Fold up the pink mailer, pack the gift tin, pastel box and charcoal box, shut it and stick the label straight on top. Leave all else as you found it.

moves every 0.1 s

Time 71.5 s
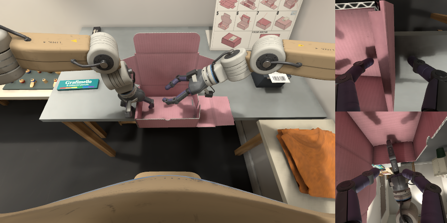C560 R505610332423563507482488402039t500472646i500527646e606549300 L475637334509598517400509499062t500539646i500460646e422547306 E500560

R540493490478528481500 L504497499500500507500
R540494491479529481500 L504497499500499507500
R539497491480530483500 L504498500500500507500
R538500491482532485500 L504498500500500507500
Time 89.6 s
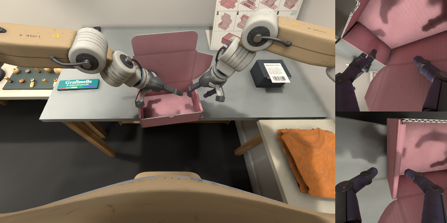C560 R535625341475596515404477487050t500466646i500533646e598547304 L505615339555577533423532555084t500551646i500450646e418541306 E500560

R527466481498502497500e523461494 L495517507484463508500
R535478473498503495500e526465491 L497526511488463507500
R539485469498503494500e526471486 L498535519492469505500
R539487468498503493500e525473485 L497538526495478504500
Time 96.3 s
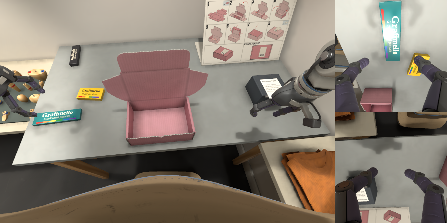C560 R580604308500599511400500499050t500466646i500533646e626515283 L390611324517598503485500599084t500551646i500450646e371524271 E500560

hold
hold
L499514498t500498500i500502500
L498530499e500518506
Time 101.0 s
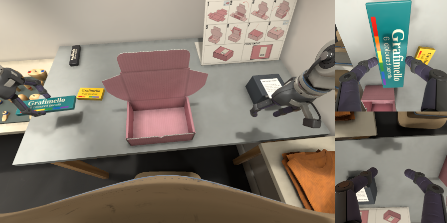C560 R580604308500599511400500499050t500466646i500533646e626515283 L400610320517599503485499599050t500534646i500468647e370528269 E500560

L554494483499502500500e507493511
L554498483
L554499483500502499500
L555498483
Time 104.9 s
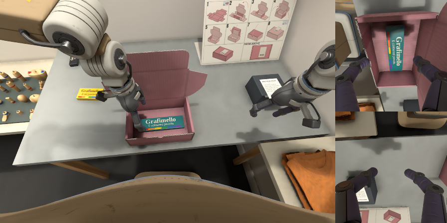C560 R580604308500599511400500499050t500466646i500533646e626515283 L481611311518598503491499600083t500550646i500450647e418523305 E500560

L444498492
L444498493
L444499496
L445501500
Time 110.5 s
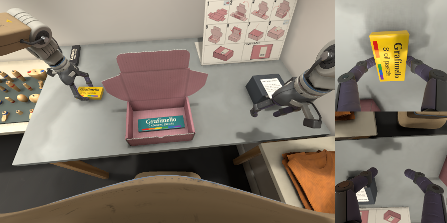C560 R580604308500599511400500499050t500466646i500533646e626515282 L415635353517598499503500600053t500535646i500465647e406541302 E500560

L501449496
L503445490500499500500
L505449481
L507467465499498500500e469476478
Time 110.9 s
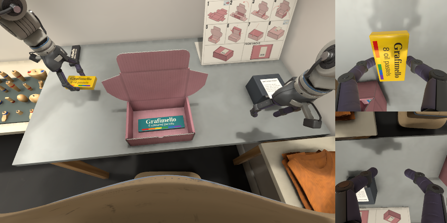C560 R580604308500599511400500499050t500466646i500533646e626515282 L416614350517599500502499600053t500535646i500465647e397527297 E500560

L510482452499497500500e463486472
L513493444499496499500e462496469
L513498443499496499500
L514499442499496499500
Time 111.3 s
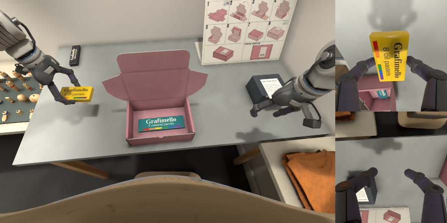C560 R580604308500599511400500499050t500466646i500533646e626515282 L421610329517599501497499600053t500535646i500465647e382524284 E500560

L515499445499496500500
L520499448499496500500
L528499454499497499500
L540499471e515496516
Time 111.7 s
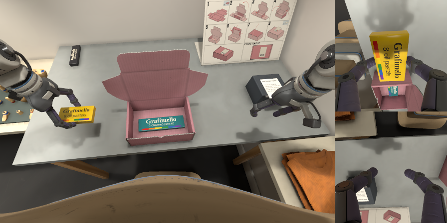C560 R580604308500599511400500499050t500466646i500533646e626515283 L429610309517599503491499600053t500535646i500465647e376526278 E500560

L551500488e532493534
L556500500e543493541
L557500504
L557499505
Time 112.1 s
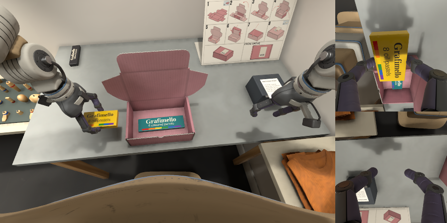C560 R580604308500599511400500499050t500466646i500533646e626515282 L451610307517599502491500600053t500535646i500465647e391523292 E500560

L557499505
L556499505500499500500
L556499506
L555501506
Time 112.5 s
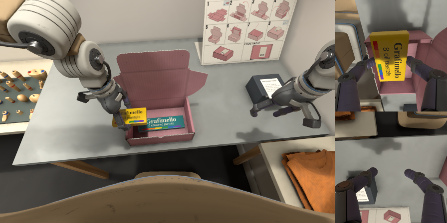C560 R580604308500599511400500499050t500466646i500533646e626515282 L474611310516599501490500600053t500535646i500465647e413523304 E500560

L553504507e552504511
L546517509e546512508
L535532511e537523506
L519545510e525532504
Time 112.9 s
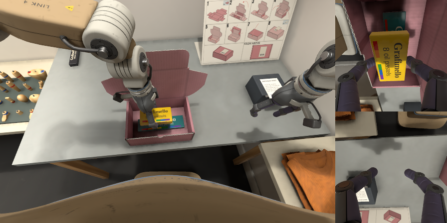C560 R580604308500599511400500499050t500466646i500533646e625515282 L494618314516599501490501600053t500535646i500465647e433528308 E500560

L506548508
L499535504
L497518501
L497507500
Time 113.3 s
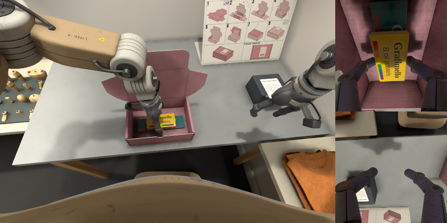C560 R580604308500599511400500499050t500466646i500533646e626515282 L496633316517599501490500600053t500535646i500465647e437538308 E500560

L498505500
L498503500
hold
hold
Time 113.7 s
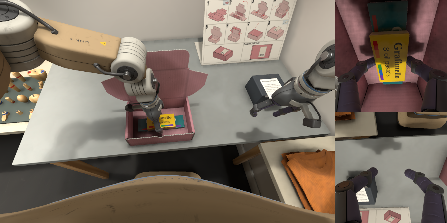C560 R580604308500599511400500499050t500466646i500533646e626515282 L496634316517599502490500600054t500535646i500464647e437539308 E500560

L499499499
Lt500492499i500512498
Lt500497500i500504500
L499498499t500501500i500499500
Lt500503500i500497500
L499494499t500505500i500495500
L498474497t500510500i500491500
L496453494t500508500i500493500
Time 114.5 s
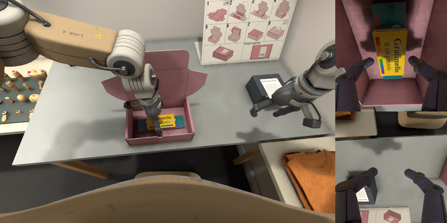C560 R580604308500599511400500499050t500466646i500533646e626515282 L496630316517599502490500600065t500541646i500459647e436537308 E500560

L487447490500499500500t500504500i500496500
L476453487500496500500
L462468490501490499500e459478494
L451484495502484499500e453486491
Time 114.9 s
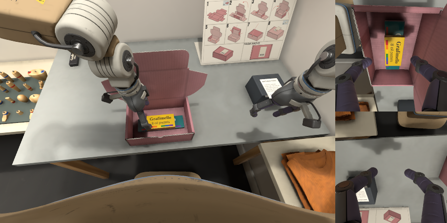C560 R580604308500599511400500499050t500466646i500533646e625515282 L484611312518598505481498598072t500545646i500456647e424524307 E500560

L447494499503481499500e451497489
L448498500503480500500e453500487
L450499500503480500500
L450500500503480499500
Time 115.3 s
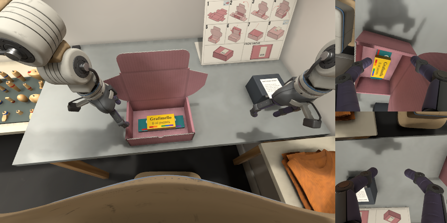C560 R580604308500599511400500499050t500466646i500533646e626515282 L463611313516597515453494588072t500545646i500456647e404523301 E500560

L450499500503481499500
L449500500503481500500
L448499500503480500500
L450499501503480499500e463503468
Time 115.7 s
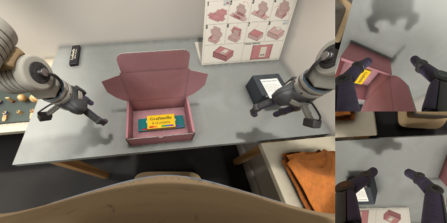C560 R580604308500599511400500499050t500466646i500533646e626515282 L442611314512596523430491571072t500545646i500456647e387525290 E500560

L449499501503480499500
L450499501503480499500
L451500500503480500500
L450499501503480500500
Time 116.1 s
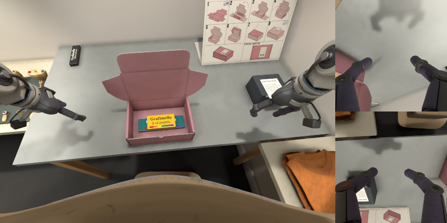C560 R580604308500599511400500499050t500466646i500533646e626515282 L421611314506595530413490548072t500545646i500456647e372528274 E500560

L451499501503480500500
L451499501503480500500
L451499501504480500500
L452499501504481500500
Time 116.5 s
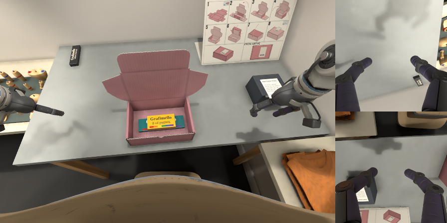C560 R580604308500599511400500499050t500466646i500533646e626515283 L400611315497594535403490520072t500545646i500456647e365533258 E500560

L451499501504480499500
L451499501503480499500
L451499500503480500500
L451498501504480500500
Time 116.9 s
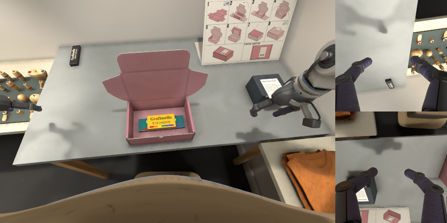C560 R580604308500599511400500499050t500466646i500533646e626515283 L378611316488592537401491491072t500545646i500456647e362536246 E500560

L451498501504480500500
L452499501503480500500
L452499502503480500500
L451498502504480500500
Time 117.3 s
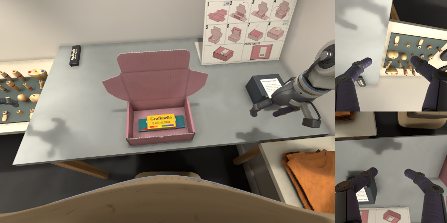C560 R580604308500599511400500499050t500466646i500533646e626515283 L357612317479591536407493463072t500545646i500456647e361537241 E500560

L452498501504480500500
L452498501503480500500
L451498502504480500500
L452498502504480500500
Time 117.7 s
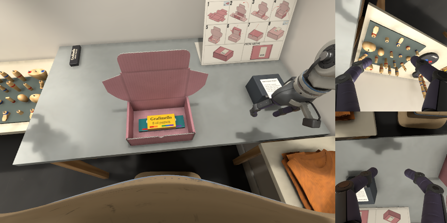C560 R580604308500599511400500499050t500466646i500533646e627515283 L336612318470589534422497438072t500545646i500456647e361537241 E500560

L452498502504480500500
L455498502503482500500
L472498501502488500500
hold
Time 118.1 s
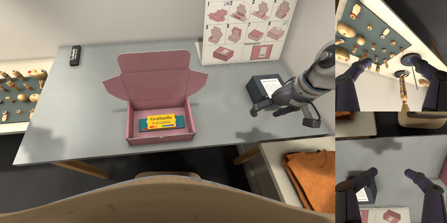C560 R581604308500599511400500499050t500466646i500533646e627515283 L321612318464589529437500422072t500545646i500456647e362537247 E500560

hold
L502498499
B500500499
B500502494
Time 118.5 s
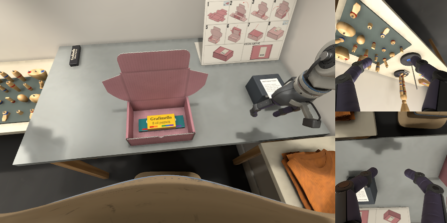C560 R581604308500599511400500499050t500466646i500533646e627515283 L321612318464588530437500422072t500545646i500456647e362537247 E500560

B499507483
B497512469
B496517457
B496521447
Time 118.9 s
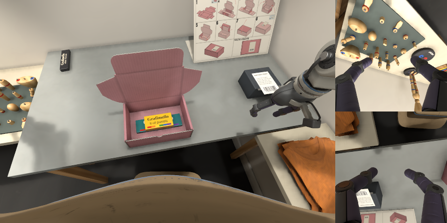C560 R580604308500599511400500499050t500466646i500533646e626515285 L321611318464588530437500422072t500545646i500456647e363537245 E500560

B495525436
B495526430
B495528425
B494531420
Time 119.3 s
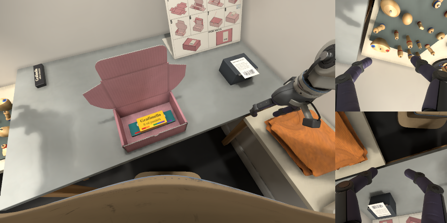C560 R580604308500599511400500499050t500466646i500533646e626515287 L321612318464588530437500423072t500545646i500456647e363537244 E500560

B494531421
B495531422
B495529425
B495526431
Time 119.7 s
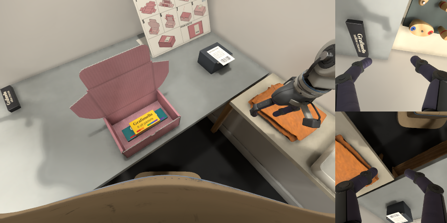C560 R581604309500599511400500499050t500466646i500533646e627515286 L321612318464588529437500422072t500545646i500456647e364537244 E500560

B495524438
B496520448
R501499499 B497516458
B498511471
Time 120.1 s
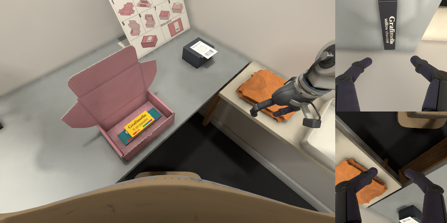C560 R581604309500599511400500499050t500466646i500533646e627516284 L321612318464588529437500422072t500545646i500456647e363537246 E500560

B498506484
hold
hold
hold
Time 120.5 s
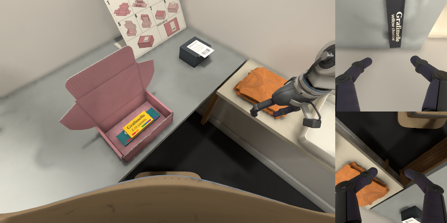C560 R581604308500599511400500499050t500466646i500533646e627516283 L321611318464588530437500422072t500545646i500456647e362537247 E500560

hold
hold
hold
hold
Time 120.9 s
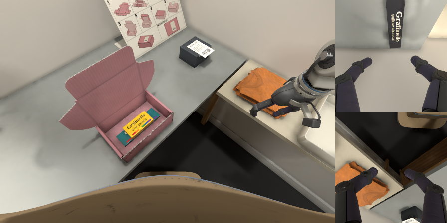C560 R581604308500599511400500499050t500466646i500533646e627515283 L321612318464588529437500422072t500545646i500456647e362537247 E500560

L500513496t500496500i500504500
L499529494i500505500
L498538492i500503500
L498537493t500496500i500505500
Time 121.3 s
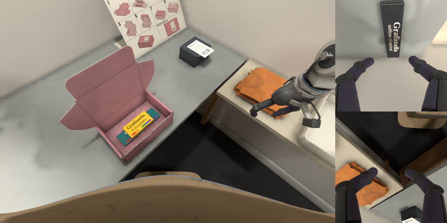C560 R581604308500599511400500499050t500466646i500533646e627515283 L320624316464588529437500422065t500541646i500459647e362539248 E500560

L499537494t500499500i500501500
L500534496
L501526497i500499500
L501514498t500501500i500499500
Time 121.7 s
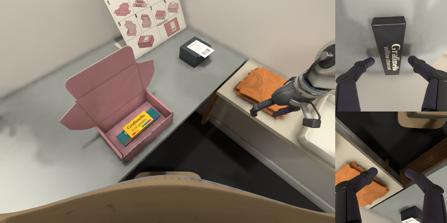C560 R581604308500599511400500499050t500466646i500533646e627515283 L320637315464588529437500422063t500540646i500461647e364543252 E500560

L501505499
L501500499
hold
hold
Lt500495500i500505500
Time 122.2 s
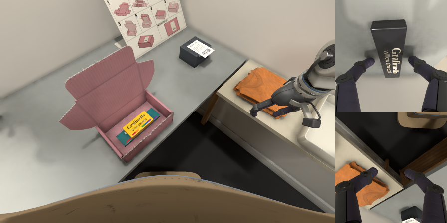C560 R581604308500599511400500499050t500466646i500533646e627515283 L320639315464588530437500423063t500541646i500460647e364544253 E500560

hold
Lt500495500i500505500
Lt500495500i500505500
Lt500495500i500505500
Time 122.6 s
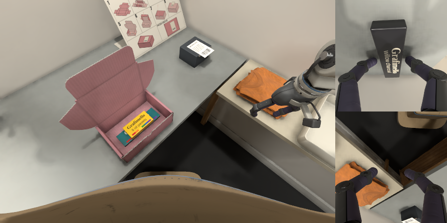C560 R581604308500599511400500499050t500466646i500533646e627515283 L320639315464588530437500422051t500534646i500466647e364544253 E500560

Lt500495500i500505500
Lt500495500i500505500
Lt500495500i500506500
Lt500495500i500506500
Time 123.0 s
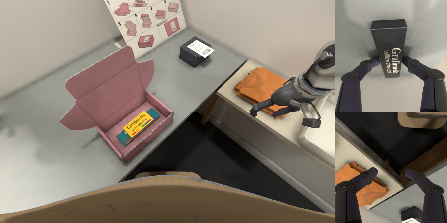C560 R581604308500599511400500499050t500466646i500533646e627515283 L320639315464588530437500422038t500528646i500472647e364544253 E500560

Lt500495500i500506500
Lt500498499i500503499
Lt500494498i500509497
Lt500491497i500514495
Lt500490497i500515495
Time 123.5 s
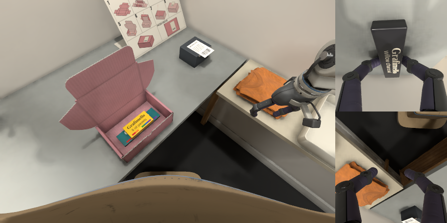C560 R581604308500599511400500499050t500466646i500533646e627515283 L320639315464588529437500422035t500526646i500475646e364544253 E500560

Lt500489497i500515496
L501499499
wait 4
L501499499
hold
L501498499
